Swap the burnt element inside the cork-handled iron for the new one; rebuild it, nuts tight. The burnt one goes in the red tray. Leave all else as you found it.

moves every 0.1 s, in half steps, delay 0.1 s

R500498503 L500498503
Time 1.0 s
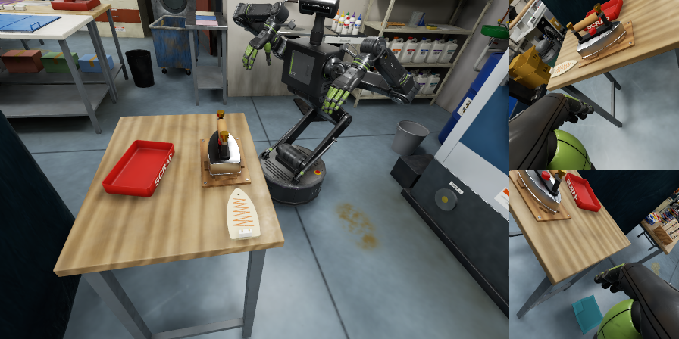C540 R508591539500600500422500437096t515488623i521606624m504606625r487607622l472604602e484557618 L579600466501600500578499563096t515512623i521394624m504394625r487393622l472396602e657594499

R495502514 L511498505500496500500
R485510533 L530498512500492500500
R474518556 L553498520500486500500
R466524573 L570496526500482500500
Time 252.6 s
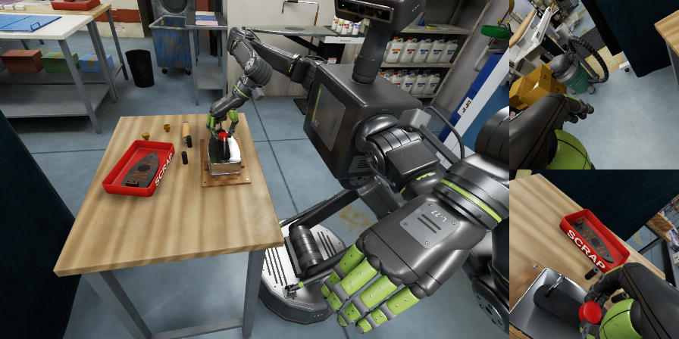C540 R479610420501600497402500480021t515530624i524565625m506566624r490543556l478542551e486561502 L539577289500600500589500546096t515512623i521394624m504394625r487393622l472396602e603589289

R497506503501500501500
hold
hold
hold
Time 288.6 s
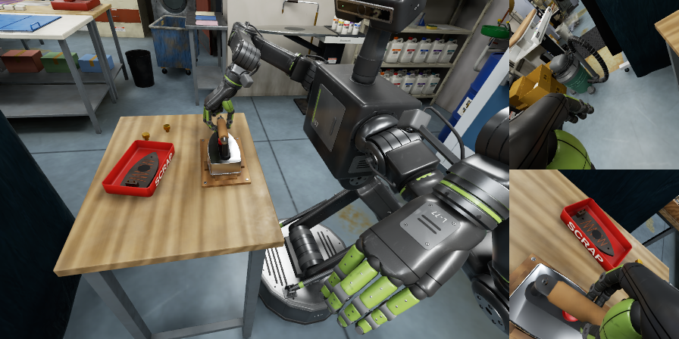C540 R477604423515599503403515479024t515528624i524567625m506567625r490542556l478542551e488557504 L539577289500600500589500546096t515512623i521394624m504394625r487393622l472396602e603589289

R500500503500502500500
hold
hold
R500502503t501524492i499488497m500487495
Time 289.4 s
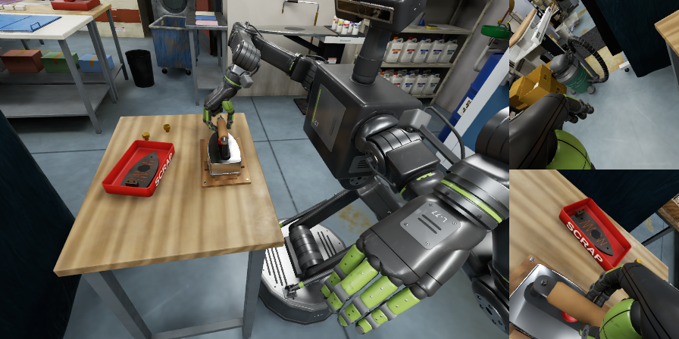C540 R477605423515599503403515480028t514525624i524569625m506569625r490543556l478542551e488557504 L539577289500600500589500546096t515512623i521394624m504394625r487393622l472396602e603589289

Rt500489500i500511500m500511500r500498504l500498504
R501498501t501491500i500507500m500508500r500499503l500499503
Rm500504500r500498506l501498506
Rt500499500r500500504l501500503
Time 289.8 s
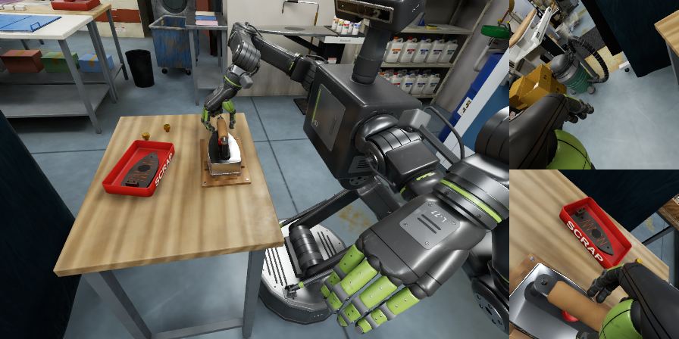C540 R477605423515599503403515480047t515516624i524577625m506578626r490541560l478540555e488557504 L539577289500600500589500546096t515512623i521394624m504394625r487393622l472396602e603589289

Rr500500504l500500503
Rr500500502l500500502
Rr500500502
Rr500500502l501500501
Rl501500501
Rr500499501
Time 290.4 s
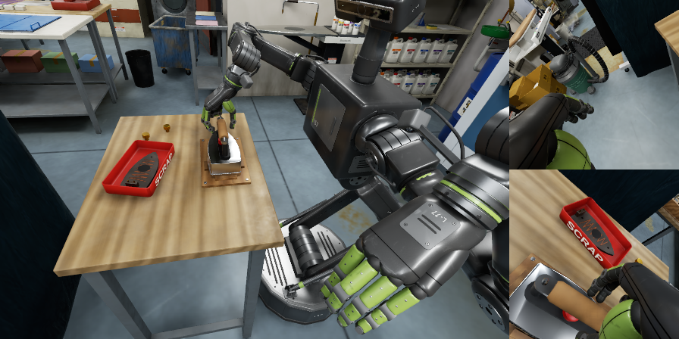C540 R477605423515599503403515480047t515516624i524577625m506578626r490541565l479540559e488557504 L539577289500600500589500546096t515512623i521394624m504394625r487393622l472396602e603589289

R500494503
R500472503
R497448506
R482436516500498503500
R461442529499498504500
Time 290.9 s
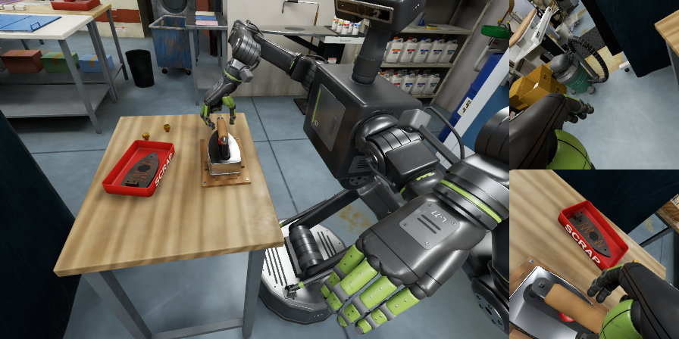C540 R477597424515599503403515479047t515516624i524577625m506578626r490540566l479539559e490554505 L539577289500600500589500546096t515512623i521394624m504394625r487393622l472396602e603589289

R440480542499498504500
R427518552499496504500
R422538555500496506500
R422540555499496507500
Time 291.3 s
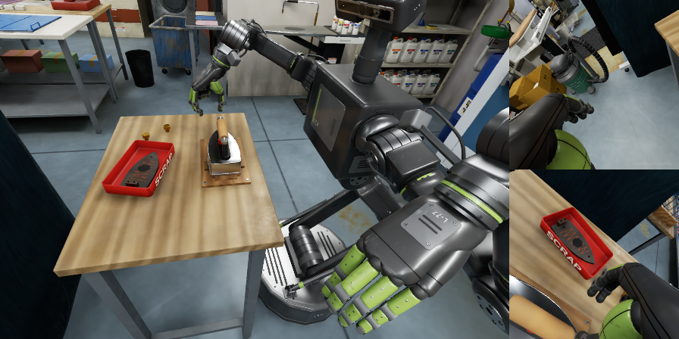C540 R463595433512599503403512477047t515516624i524577625m506578626r490540566l479539559e493559514 L539577289500600500589500546096t515512623i521394624m504394625r487393622l472396602e603589289

R423542554499496507500
R425542552499496507500
R423542554497496506500
R425542555497498506500e513520521
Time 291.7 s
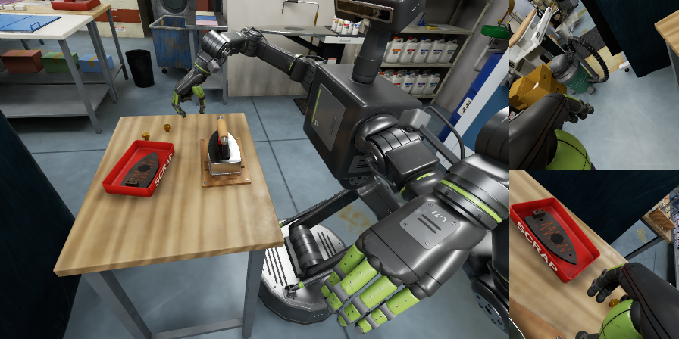C540 R446604444507600502404508474047t515516624i524577625m506578626r490540566l479539559e496567521 L539577289500600500589500546096t515512623i521394624m504394625r487393622l472396602e603589289

R425542555499498507500
R425540552497496509500
R427540552
R432536548497498506500
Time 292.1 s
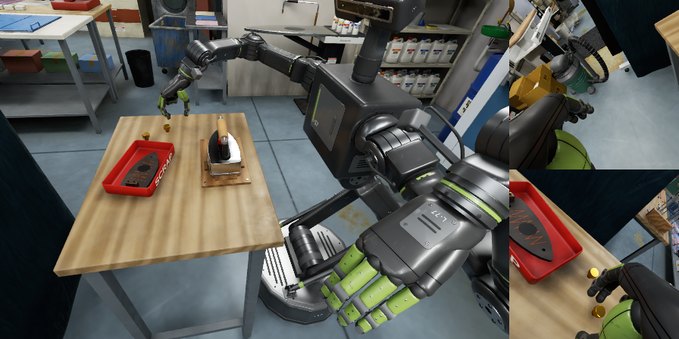C540 R429614455503600501404503471046t515516624i524577625m506578626r490540566l479539559e497571523 L539577289500600500589500546096t515512623i521394624m504394625r487393622l472396602e603589289

R444528538499498507500
R461520529500498506500
R480510514
hold
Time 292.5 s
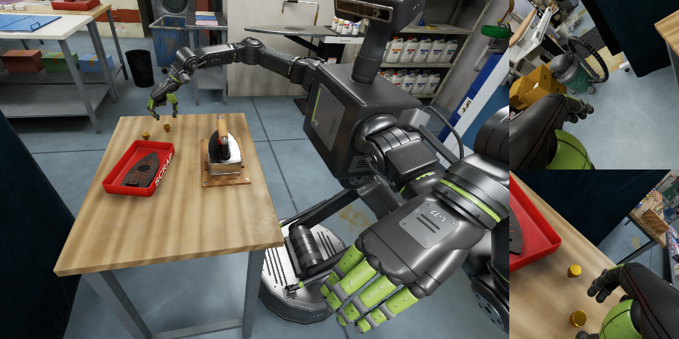C540 R418620462500600500405500470046t515516624i524577625m506578626r490540566l479539559e497574523 L539577289500600500589500546096t515512623i521394624m504394625r487393622l472396602e603589289

hold
R501498501
R501502501t500505500i500496500m500495500
R503516503
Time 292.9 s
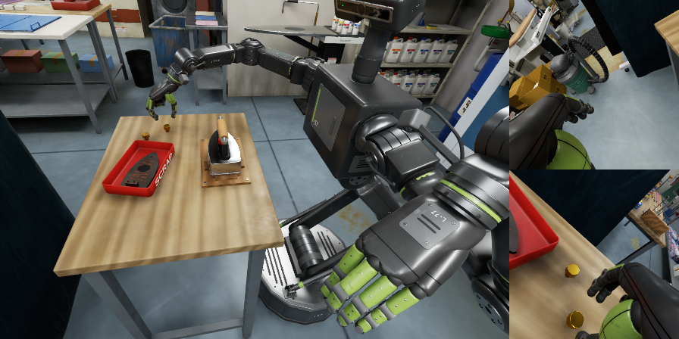C540 R417620462500600500405500470046t515516624i524577625m506577626r490540566l479539559e497574523 L539577289500600500589500546096t515512623i521394624m504394625r487393622l472396602e603589289

R503534503i500496500
R503542503t501508499i499497500m500496499
R501538501t500501500i500500501m500499500
R501530501i500500501
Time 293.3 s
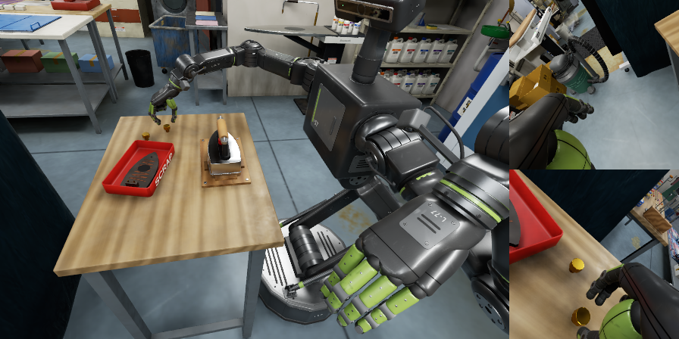C540 R418627462500600500405500470033t515524624i523572625m506571625r490540566l479539559e497577523 L539577289500600500589500546096t515512623i521394624m504394625r487393622l472396602e603589289

R500520500
R501510501i500499499
hold
hold
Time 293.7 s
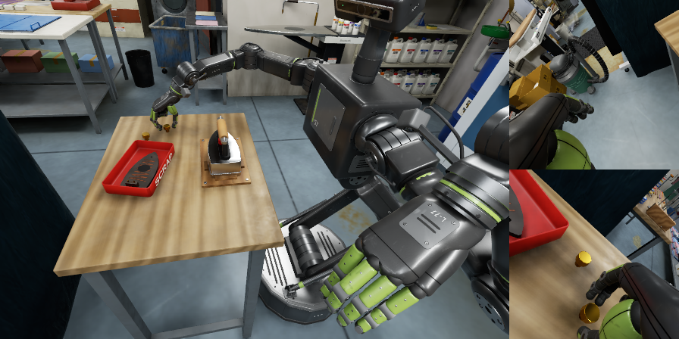C540 R418631462500600500405500470035t515522624i524572625m506572625r490540566l479539559e497578523 L539577289500600500589500546096t515512623i521394624m504394625r487393622l472396602e603589289

hold
hold
hold
R500498500
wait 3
Rt500512500i500490501m500488500
hold
Rt500511500i500488500m500492500
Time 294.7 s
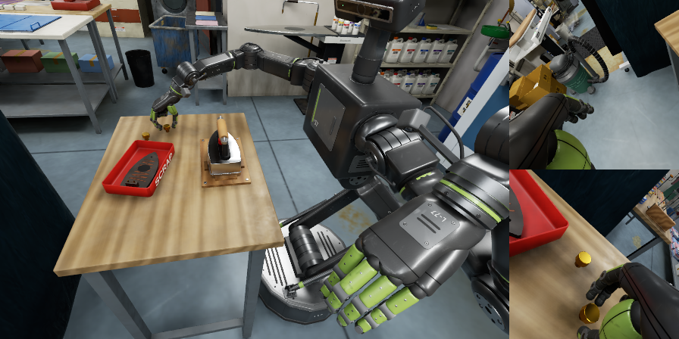C540 R418631462500600500405500470024t515528625i524567626m506566626r490540566l479539559e497578523 L539577289500600500589500546096t515512623i521394624m504394625r487393622l472396602e603589289

Rt500504498i500499499m500499498
R501498501t501510496i499499498m500496497r500500497l500500498
hold
Rt501508498i499497499r500500497l501500497
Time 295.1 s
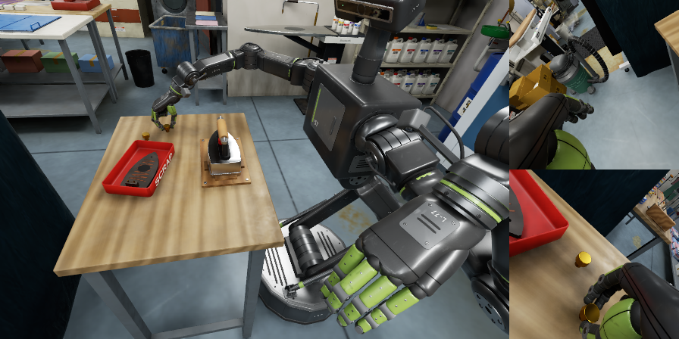C540 R418631462500600500405500470020t515530624i524565625m506565625r490540564l479540558e497578523 L539577289500600500589500546096t515512623i521394624m504394625r487393622l472396602e603589289

Rt501508498i499495499m500493498r500500497
Rl501501498
Rt500509498m500494498r500500497l500500498
hold
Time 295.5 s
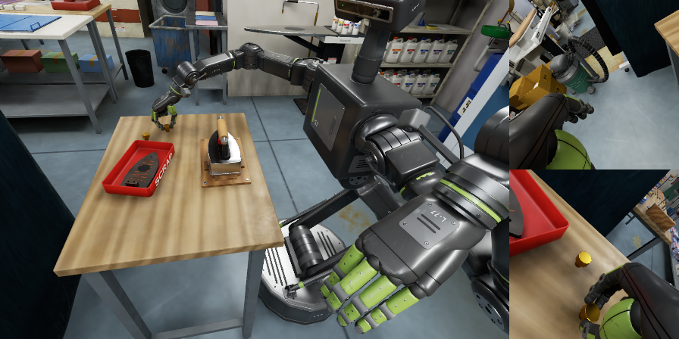C540 R418631462500600500405500470019t516530624i523564625m506564625r490540561l479540555e497578523 L539577289500600500589500546096t515512623i521394624m504394625r487393622l472396602e603589289

R501494501i500496499r500501497l500500498
R501488501
R500480500
R501472501r500501498l500501498
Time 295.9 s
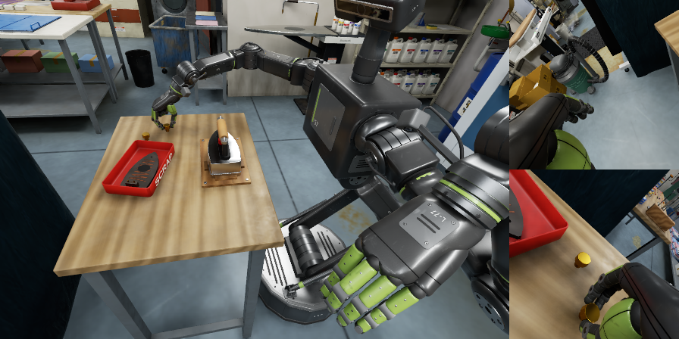C540 R418630462500600500405500470019t515530624i524564625m506564625r490541558l479540553e497578523 L539577289500600500589500546096t515512623i521394624m504394625r487393622l472396602e603589289

R501476501
R501488501t500511497i499496499m500494498r500501499
Rt500513496i499495498m500493497r499502499l500501499
Rt500514496i499494498m500492497l500501500
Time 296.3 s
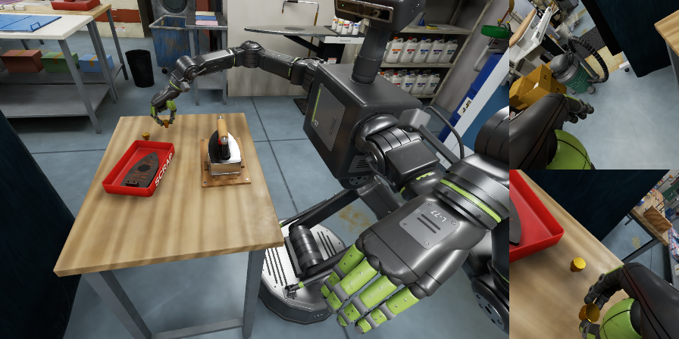C540 R418626462500600500405500470019t515530624i524564625m506564626r490542556l478541551e497577523 L539577289500600500589500546096t515512623i521394624m504394625r487393622l472396602e603589289

hold
R503482500499498499500i499495499
R507454498
R522432491500492500500
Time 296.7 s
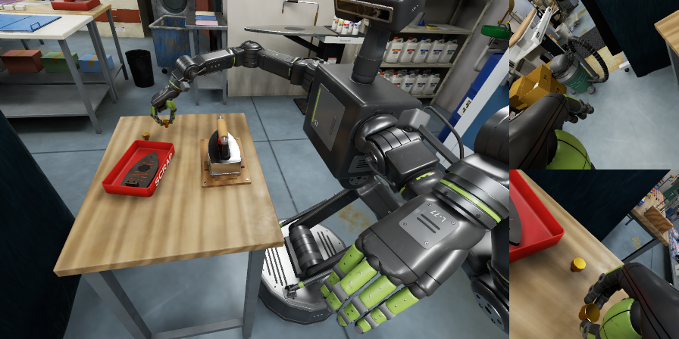C540 R418624462500600500405500469019t515530624i524564625m507564625r490543556l478542551e497575523 L539577289500600500589500546096t515512623i521394624m504394625r487393622l472396602e603589289

R546424481501482501500
R566430472500474500500
R579438468500470500500
R586446463500468500500e522482521
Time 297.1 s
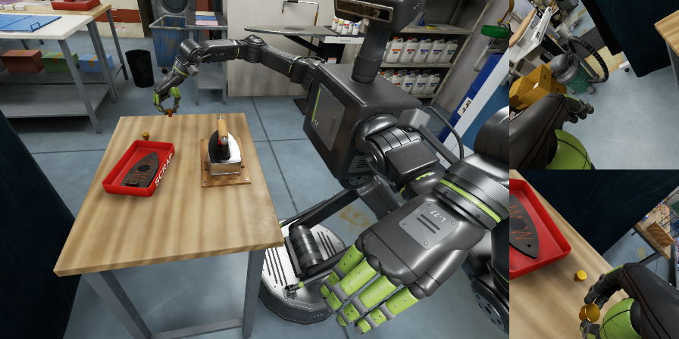C540 R429609457500600500410500456019t515530624i524564625m507564625r490543556l478542551e501571527 L539577289500600500589500546096t515512623i521394624m504394625r487393622l472396602e603589289

R584452462499466499500e519478515
R584452462499466499500e514484511
R587452462501466499500e510486507
R587450462500468500500
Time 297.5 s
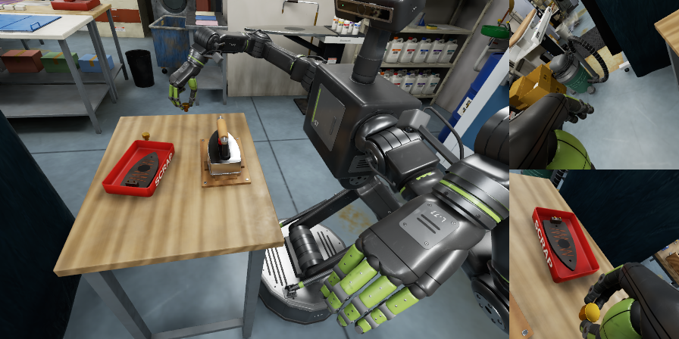C540 R447598449499600500424499435019t515530624i524564625m507564625r490543556l478542551e504567529 L539577289500600500589500546096t515512623i521394624m504394625r487393622l472396602e603589289

R584450462499468499500
R584456462500466497500
R586462460500464497500
R574488466500470500500
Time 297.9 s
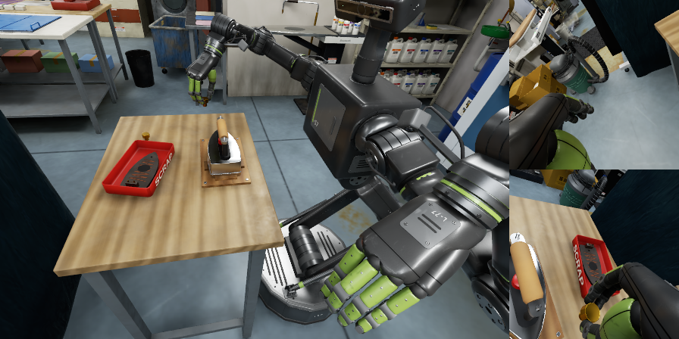C540 R466589441499600501442500418019t515530624i524564625m507564625r490543556l478542551e504564529 L539576289500600500589500546096t515512623i521394624m504394625r487393622l472396602e603589289

R549526478500482500500
R524538490499490499500
R507520498
Rt501511497i499496499m499493497
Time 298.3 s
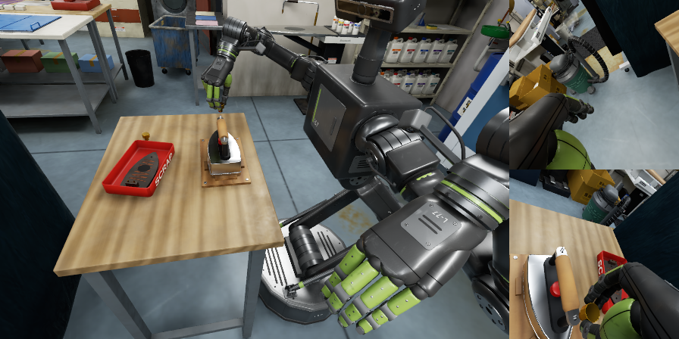C540 R475593436499600500454500411019t515530624i524564625m507564625r490543556l478542551e504566529 L539577289500600500589500546096t515512623i521394624m504394625r487393622l472396602e603589289

Rt501509498i500497500m499494498
Ri500497499
hold
R500500503
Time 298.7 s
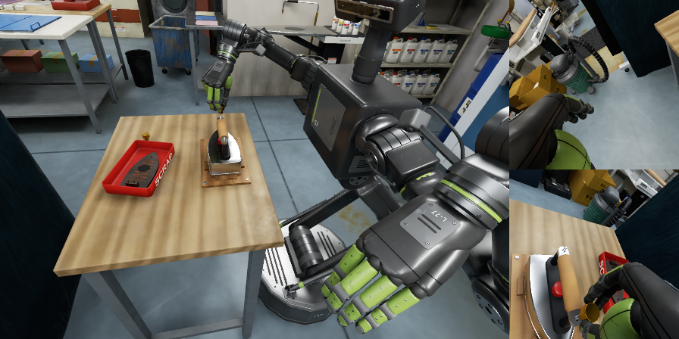C540 R475593436499600500454500411019t515530624i524564625m506564626r490543556l478542551e504566529 L539577289500600500589500546096t515512623i521394624m504394625r487393622l472396602e603589289

R497502503
hold
hold
hold
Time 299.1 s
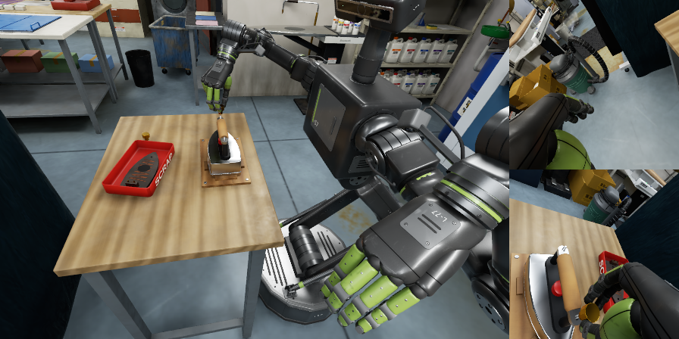C540 R475593437499600500453500411019t515530624i524564625m506564626r490543556l478542551e504566529 L539577289500600500589500546096t515512623i521394624m504394625r487393622l472396602e603589289

R501502501
R501508501501502499500
R501510501
R500510500
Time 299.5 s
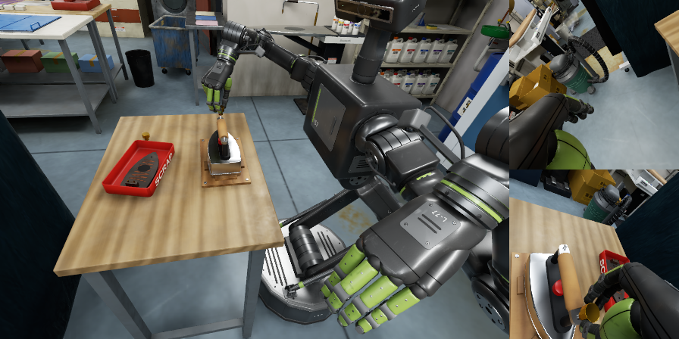C540 R475595436500600501453501412019t515530624i524564625m506564626r490543556l478542551e504566529 L539577289500600500589500546096t515512623i521394624m504394625r487393622l472396602e603589289

R499510501
R500510503
hold
hold
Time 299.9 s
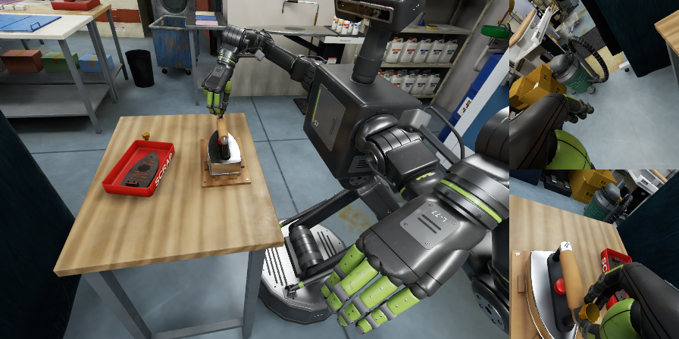C540 R475597436500600501453501412019t515530624i524564625m506564626r490543556l478542551e504567529 L539577289500600500589500546096t515512623i521394624m504394625r487393622l472396602e603589289

hold
R499498501500508500500t500511497i499496499m500493497e503492503
R499498501500518500500
R500498500499532501500
R501500501499550501500
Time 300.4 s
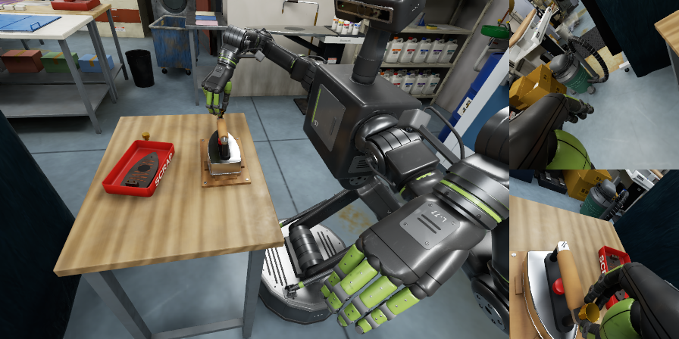C540 R475597436500600501445501417019t515530624i524564625m506564625r490543556l478542551e504566529 L539577289500600500589500546096t515512623i521394624m504394625r487393622l472396602e603589289

R501500501500572500500
R500498500501590499500t500513496i499495499m500492497
R499498501500604500500t500514496i499494499e458448434
R499498501499612501500t500516495i499493498m500490496
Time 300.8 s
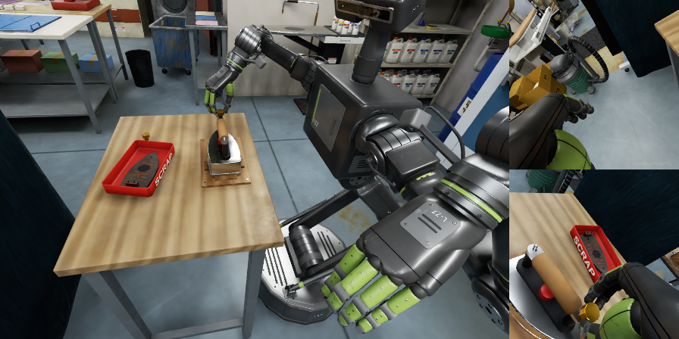C540 R475597436500600501408501461019t515530624i524564625m506564625r490543556l478542551e498558521 L539576289500600500589500546096t515512623i521394624m504394625r487393622l472396602e603589289

R500498500500614500500e459426402
R500498500500616500500e485390391
R499498501500614500500e517370391
R500498503500616500500e532380389
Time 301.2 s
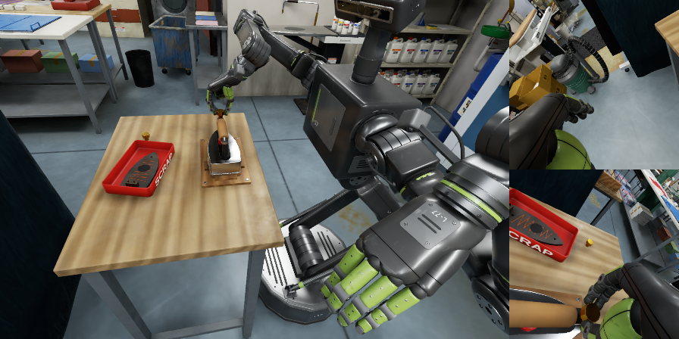C540 R475597436500600500410500543018t514530624i524563625m506564625r490543556l478542551e495537498 L539577289500600500589500546096t515512623i521394624m504394625r487393622l472396602e603589289

R499498504500616500500e532410392
R499498504500614500500e517454411
R499496504500616500500
R499498504500616500500t503517495e488508452
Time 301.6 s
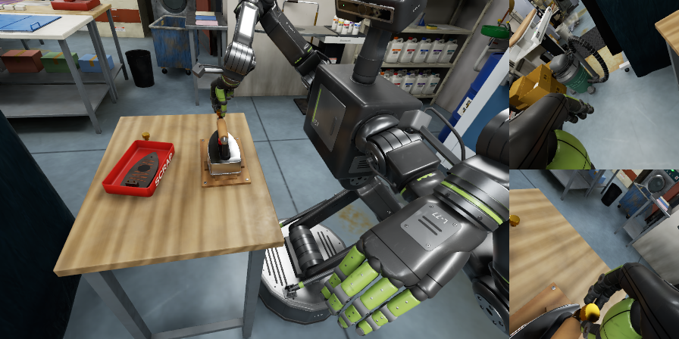C540 R475597436500600501474499597018t514530624i524563625m506564625r490543556l478542551e498525479 L539577288500600500589500546096t515512623i521394624m504394625r487393622l472396602e603589289

R500498503500614500500
R501498504499614501500
R501498504499612501500
R501498504499614499500
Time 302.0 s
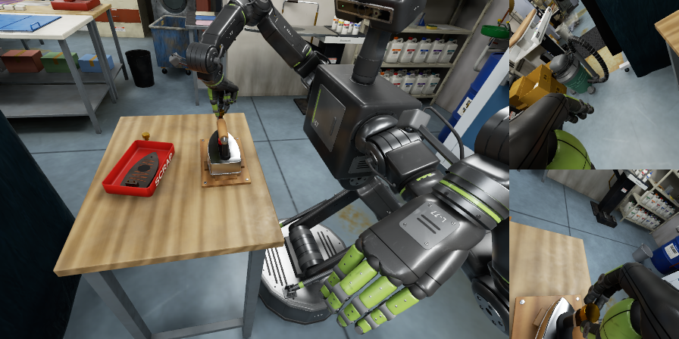C540 R475597436499600501557500582018t514530624i524563625m506564625r490543556l478542551e496529476 L539577289500600500589500546096t515512623i521394624m504394625r487393622l472396602e603589289

R500498503499614499500
R500498503499614501500e488528567
R501498504499614501500e490542594
R501500504497614500500e502546607
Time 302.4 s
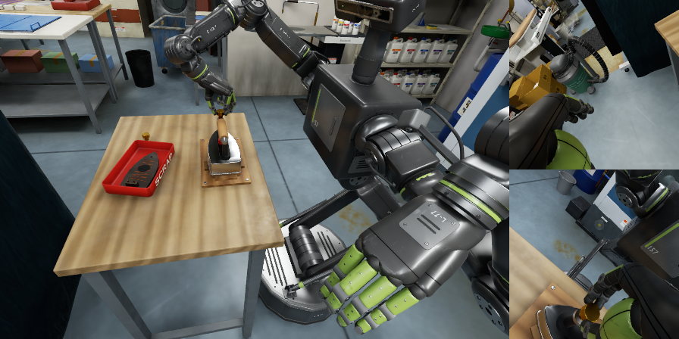C540 R475597436499600501599501511018t515531624i524564625m506564625r490543556l478542551e493535490 L539577288500600500589500546096t515512623i521394624m504394625r487393622l472396602e603589289

R501500504499614499500e515542609
R501500504500614500500e532534608
R503500503499614501500e547522601
R503500503499614501500
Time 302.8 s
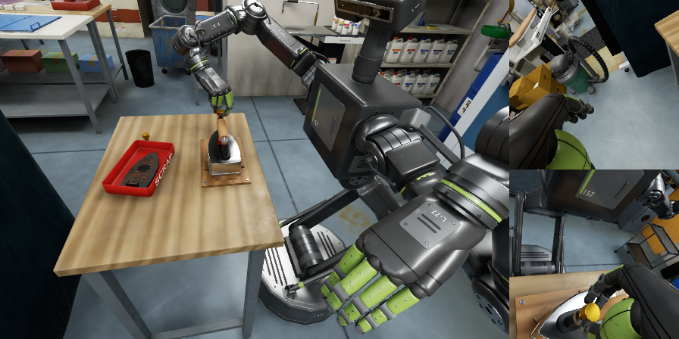C540 R475597436500600501573501432018t515531624i524564625m506564625r490543556l478542551e500541512 L539577289500600500589500546096t515512623i521394624m504394625r487393622l472396602e603589289

R501498501499596501500e552506570
R501500501499572501500e536514552
R501498501499542501500t503516495i499495499
R501498501500516500500t502511497i499497500m500492497
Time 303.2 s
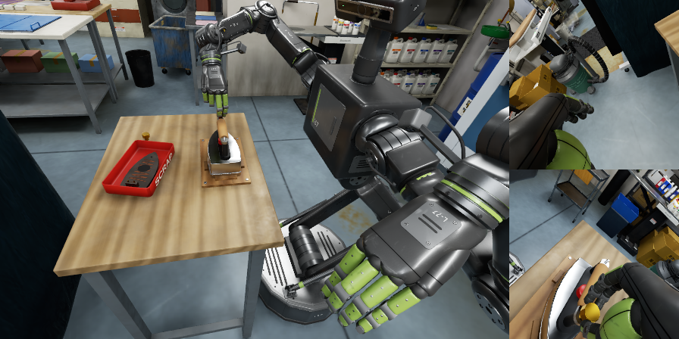C540 R475597436500600500517500402018t515531624i524564625m506564625r490543556l478542551e508542523 L539576289500600500589500546096t515512623i521394624m504394625r487393622l472396602e603589289

hold
Ri499496499
hold
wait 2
R501500501
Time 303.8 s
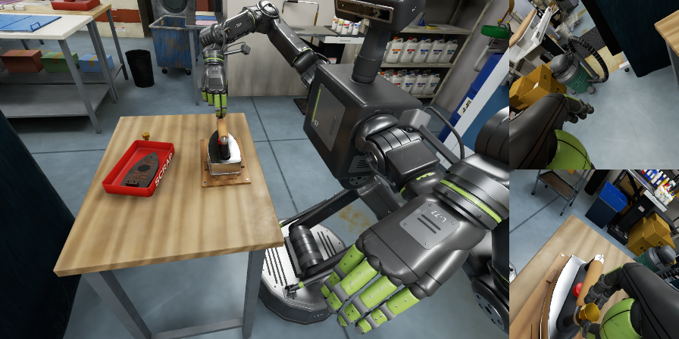C540 R475597436500600501514501401019t515530624i524564625m507564625r490543556l478542551e508542523 L539577289500600500589500546096t515512623i521394624m504394625r487393622l472396602e603589289

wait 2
Rt501508498i499498499m499495498
R503500503500494500500t500502500i500499500m500499500
R501500501500482500500t500498500i500502500m500502500
R501500501500466500500t500497500i500504500m501504500
R500500503500448500500t500494500i500506500m500506500r500499501l500500501
R499498501500432500500m500505500r500498503l501498503
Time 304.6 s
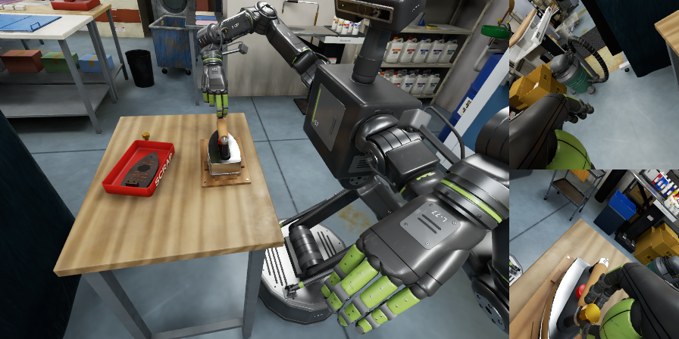C540 R475597436500600501532501405025t515527625i524567625m507567625r490543556l478542551e504544520 L539576289500600500589500546096t515512623i521394624m504394625r487393622l472396602e603589289

R499500501500412500500t500497500m500502500r501497504l501497504
R499500501500398500500r500499506l500499504
R500500500500392500500l500499503
R500498500500388500500r500500502
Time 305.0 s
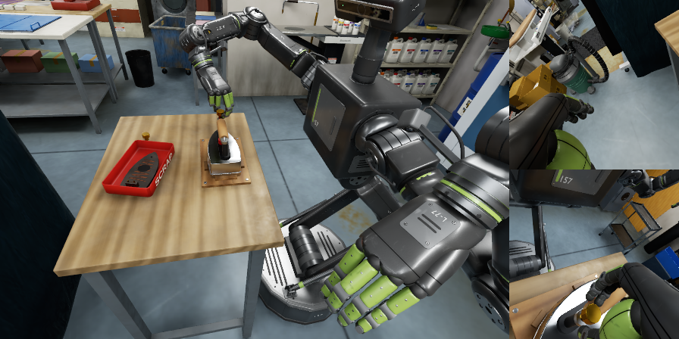C540 R475597436500600500585501447032t515523625i524570626m507570626r490541562l478540556e492547505 L539577289500600500589500546096t515512623i521394624m504394625r487393622l472396602e603589289

R501498501500388500500r500500502l501500502
R500498503500388500500r500500502l501500502e476490418
R500500503501390501500r500500502e496460421
R501498501501390501500r500500502l500500502e516436426
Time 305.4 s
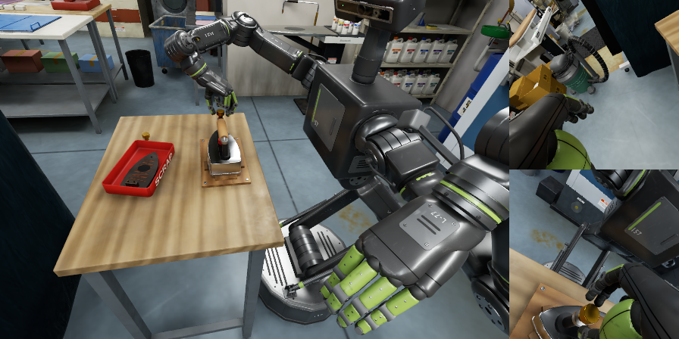C540 R475598436500600499596500528032t515523625i524570626m507570626r490541564l479539558e488544488 L539577288500600500589500546096t515512623i521394624m504394625r487393622l472396602e603589289

R501496501500388500500e526430436
R503498503500390500500e532436453
R501498504500388500500e536442471
R501498504500390500500e535450490
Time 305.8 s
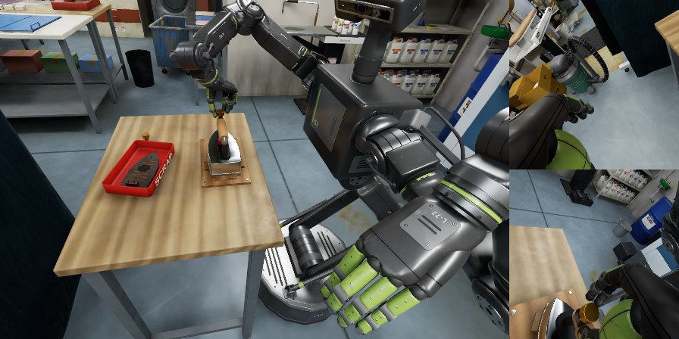C540 R475598436500600500544500590032t515523625i524570626m507570626r490541566l478539560e494531478 L539577288500600500589500546096t515512623i521394624m504394625r487393622l472396602e603589289

R501498501500390500500e533460509
R501498501500390500500
R501498501500390500500e516492552
R500498503500388500500
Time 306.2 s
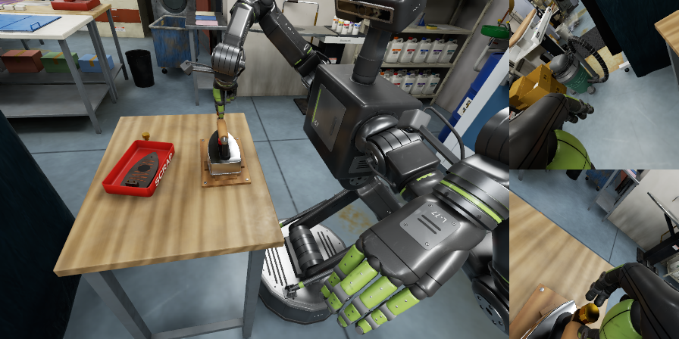C540 R475597436500600501463499593032t515523625i524570626m507570626r490541566l478539560e499525484 L539577288500600500589500546096t515512623i521394624m504394625r487393622l472396602e603589289

R500500503500390500500e517510583
R500498503499390499500
R501498501500390500500
R501500504500388500500
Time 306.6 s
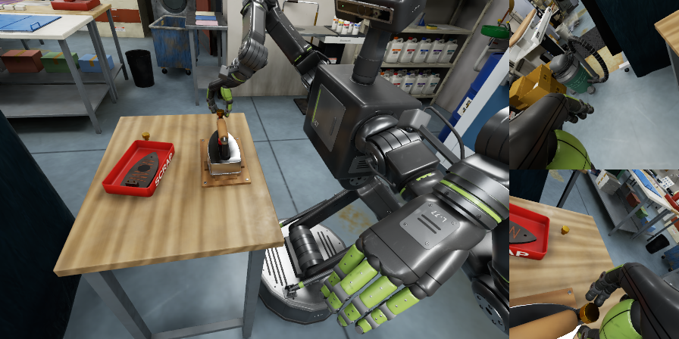C540 R475597436500600500406500535032t515523625i524570626m507570626r490541566l478539560e503531505 L539577289500600500589500546096t515512623i521394624m504394625r487393622l472396602e603589289

R500500503500390500500
R499498504500394500500
R500500503500402500500
R499500501499408499500
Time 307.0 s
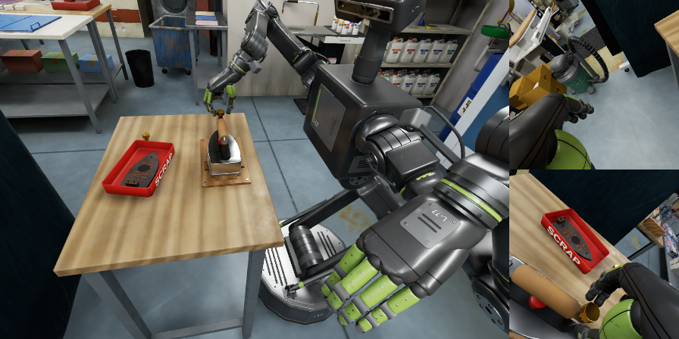C540 R475597436500600501410500456032t515523625i524570626m507570626r490541566l478539560e508547525 L539576289500600500589500546096t515512623i521394624m504394625r487393622l472396602e603589289

R497500503499416499500e515542534
R497500503499430499500
R499498501499450501500
hold
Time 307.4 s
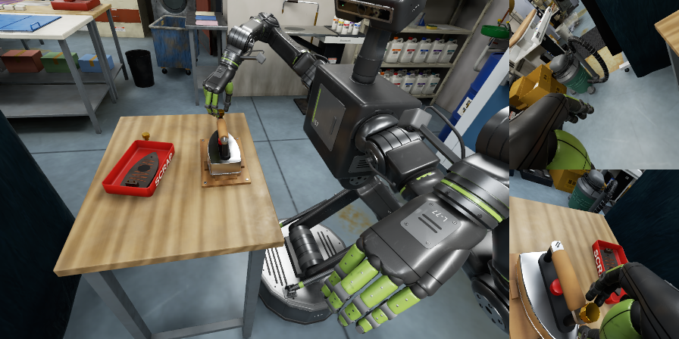C540 R475597436500600501448500415032t515523625i524570626m507570626r490541566l478539560e509554530 L539576289500600500589500546096t515512623i521394624m504394625r487393622l472396602e603589289

R500500503500494500500
R500500503
hold
Rt500506500i500494500m500494500
